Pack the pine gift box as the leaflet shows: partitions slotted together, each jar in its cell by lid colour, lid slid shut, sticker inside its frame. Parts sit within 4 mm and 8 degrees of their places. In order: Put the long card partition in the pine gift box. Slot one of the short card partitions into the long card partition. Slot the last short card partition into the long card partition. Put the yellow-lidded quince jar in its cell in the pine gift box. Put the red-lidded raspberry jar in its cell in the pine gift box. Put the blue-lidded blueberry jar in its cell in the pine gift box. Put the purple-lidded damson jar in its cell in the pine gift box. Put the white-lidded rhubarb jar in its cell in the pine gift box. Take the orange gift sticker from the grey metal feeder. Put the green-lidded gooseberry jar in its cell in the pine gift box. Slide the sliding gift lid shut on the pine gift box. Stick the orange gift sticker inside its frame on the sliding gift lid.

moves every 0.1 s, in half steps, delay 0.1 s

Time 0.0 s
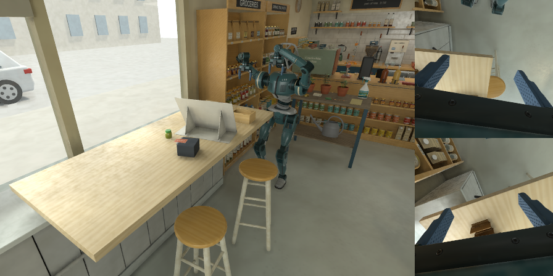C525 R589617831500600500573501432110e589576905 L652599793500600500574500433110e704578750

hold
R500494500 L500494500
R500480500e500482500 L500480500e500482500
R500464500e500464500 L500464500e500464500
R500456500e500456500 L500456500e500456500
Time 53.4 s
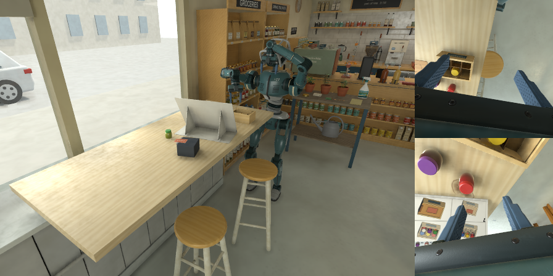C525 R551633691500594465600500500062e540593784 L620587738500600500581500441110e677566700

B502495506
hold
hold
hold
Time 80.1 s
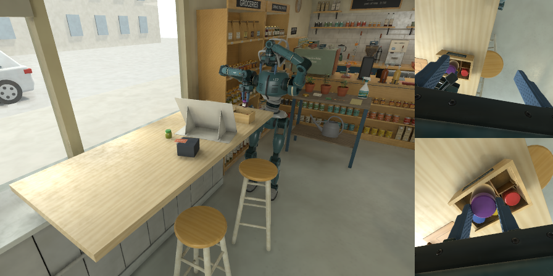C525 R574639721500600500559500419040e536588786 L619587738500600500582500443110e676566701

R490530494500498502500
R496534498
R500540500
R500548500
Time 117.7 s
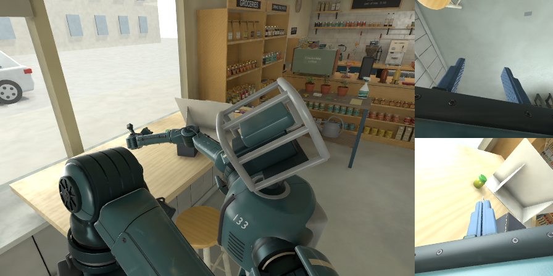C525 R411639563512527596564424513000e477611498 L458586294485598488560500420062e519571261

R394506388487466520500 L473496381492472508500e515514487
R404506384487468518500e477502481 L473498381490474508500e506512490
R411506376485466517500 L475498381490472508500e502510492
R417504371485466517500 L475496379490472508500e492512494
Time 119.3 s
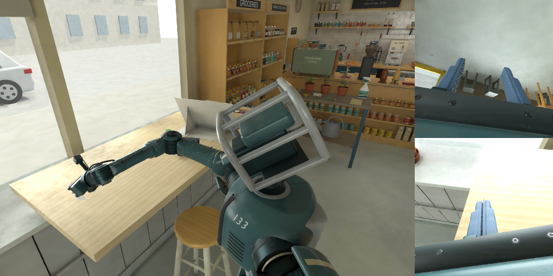C525 R361638442420549535530482594000e457608476 L444585221486592462594500465062e513575260

R532488349480468505500e483492469
R542488354480468501500
R552488358478468499500
R560488358478466499500
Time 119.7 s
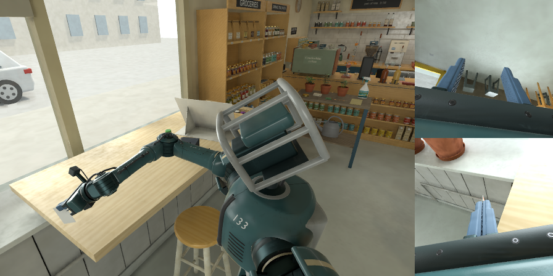C525 R368636409414550508507497600000e454607470 L444585221486591462594500465062e513575260

R570488361480466499500
R577488367480468497500
R585488375480468495500e487496467
R595488380480466493500
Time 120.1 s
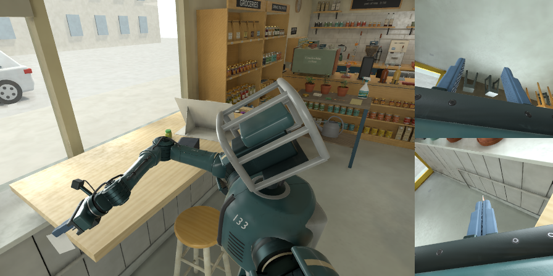C525 R384633378416550478482513598000e450608463 L444585221486591462594500465062e513575260

R607486386482466493500
R612490396482466491500 L500500500
R620490403482466489500
R622490411484466489500
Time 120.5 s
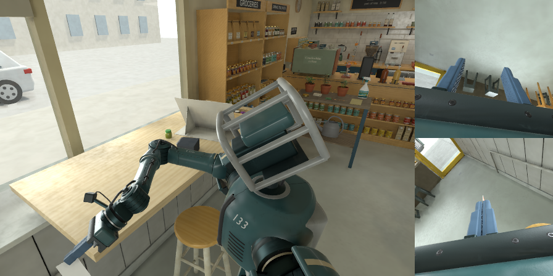C525 R407631354428549451460528587000e448608456 L444585221486591462594500465062e513575260

R617490421486468489500
R609492430486470489500
R584492449490478492500
R553496468494486496500
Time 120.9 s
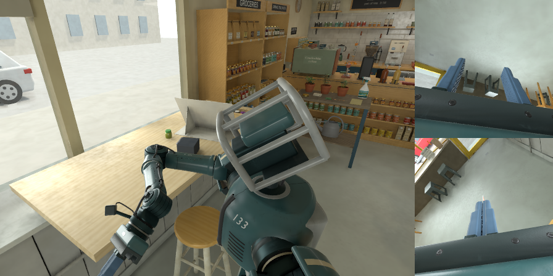C525 R433628336447548430443541572000e446610447 L444585222486591462594500465062e513575260

R527498483498492498500
hold
hold
hold
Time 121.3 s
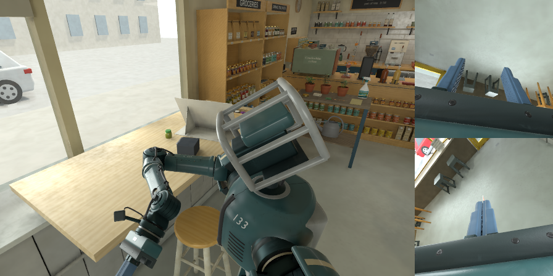C525 R440628332452548426440544567000e445610444 L444585222486591462594500465062e513575260

hold
R500500500 B499500500
B497498495
B492495487
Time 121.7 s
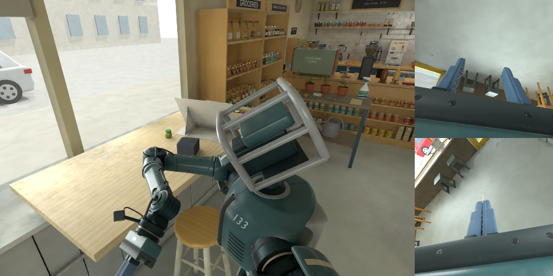C525 R440628332452548426440544567000e446610444 L444585222486591462594500465062e513575260

B486491477
B480488469
B474485460
B469482452
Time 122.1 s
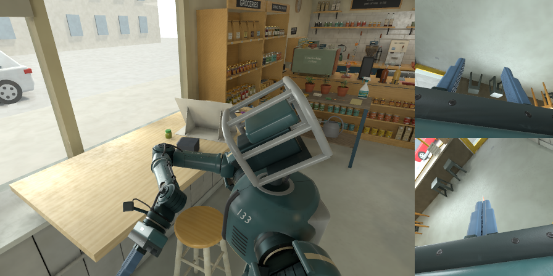C525 R442628342448548429444544571000e455610454 L439585232484592463591500459062e511575266

B464480445
B460478438
B457476433
B454475428
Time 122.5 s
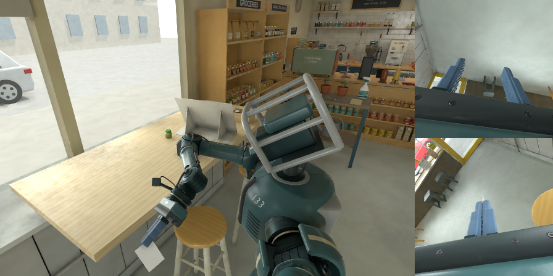C525 R452628369437548439457544579000e483610478 L431585261478592466583500445062e507575283

B451474424
B449473421
B448472420
B448472420
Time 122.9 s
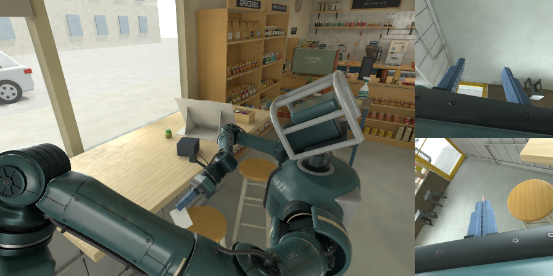C525 R472628403425548455476544587000e527610502 L427585303471592472569500427062e506575306

B448472420
B450473421
B453475426
R496500498500500500500 B454476429
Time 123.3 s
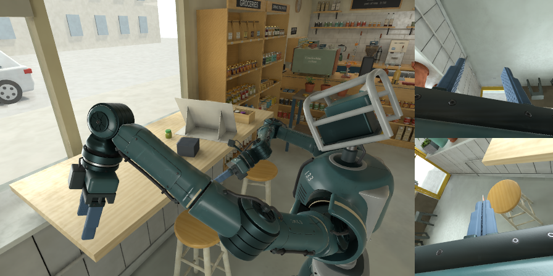C525 R502628433416547474497544590000e579610515 L434584347465591480549500413062e511575331

B458477436
B462478440
B467481447
R498502500 B471484454
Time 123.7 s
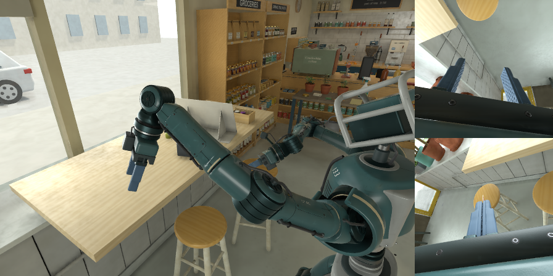C525 R532627452412547492515544588000e623610517 L448584381461591488530500405062e520575350

B477487463
B482489472
B488492480
B494496490
